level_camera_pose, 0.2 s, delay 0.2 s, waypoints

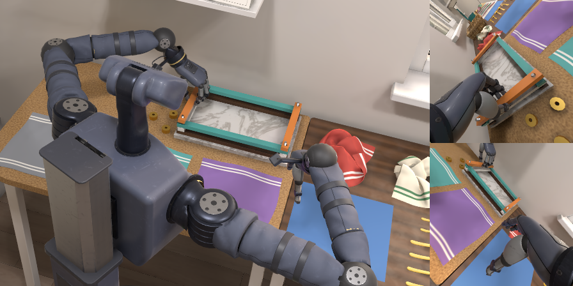R 309 1212 1143, 0 100 0, -4 0 100, 96, tips 15 -12 123, 21 106 124, 4 106 125, -13 107 122, -28 104 102. L 32 1284 1549, 3 100 9, -94 -1 33, 16, tips 15 -30 124, 22 -61 126, 4 -61 125, -12 -58 120, -27 -58 109. Base. Camera 2144, 5 69 72, 100 -8 0
R577803536500600500496500600096t500500500i500500500m500500500r500500500l500500500 L508821637503600509406499533016t500500500i500500500m500500500r500500500l500500500 B500500500

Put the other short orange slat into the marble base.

L508823637502600508406499534002t504470488i498517493m500507497r500500501 B501500500
